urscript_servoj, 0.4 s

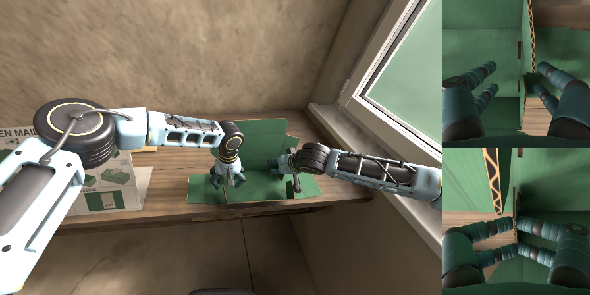R joints 81 64 -100 116 48 -58 -26, 527 -241 44, 54 3 -84, -5 100 0, 0, tips 19 -8 108, 19 6 108, -19 6 107, -19 -5 103. L joints 101 3 -117 78 108 -66 -19, 468 -31 41, 0 -1 -100, -3 100 -1, 54, tips 18 36 131, 19 -34 131, -19 -35 131, -19 35 131. Torso joints 648. Base. Head -1 45. Camera 133 -3 551, 71 -1 -71, -2 -100 0
servoj([1.4149, 1.1111, -1.7381, 2.0316, 0.8459, -1.0168, -0.4570]) # right
rq_move(255) # right
set_thumb([0.019, -0.008, 0.108]) # right
set_index([0.019, 0.006, 0.108]) # right
set_middle([-0.019, 0.006, 0.107]) # right
set_ring([-0.019, -0.005, 0.103]) # right
servoj([1.7598, 0.0523, -2.0506, 1.3698, 1.8771, -1.1558, -0.3343]) # left
rq_move(132) # left
set_thumb([0.018, 0.036, 0.131]) # left
set_index([0.019, -0.034, 0.131]) # left
set_middle([-0.019, -0.035, 0.131]) # left
set_ring([-0.019, 0.035, 0.131]) # left
set_torso([0.648])
set_base([0.000, 0.000, 0.0000])
set_head([-0.0213, 0.7819])

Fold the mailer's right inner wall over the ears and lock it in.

servoj([1.4072, 1.1019, -1.7442, 2.0166, 0.8476, -1.0109, -0.4594]) # right
set_thumb([0.019, -0.005, 0.106]) # right
set_index([0.019, 0.001, 0.105]) # right
set_middle([-0.019, 0.002, 0.105]) # right
set_ring([-0.019, -0.003, 0.105]) # right
servoj([1.7592, 0.0637, -2.0486, 1.3738, 1.8828, -1.1629, -0.3352]) # left
rq_move(164) # left
set_thumb([0.018, 0.029, 0.131]) # left
set_index([0.019, -0.027, 0.131]) # left
set_middle([-0.019, -0.027, 0.131]) # left
set_ring([-0.019, 0.027, 0.131]) # left
set_base([0.000, 0.000, -0.0001])
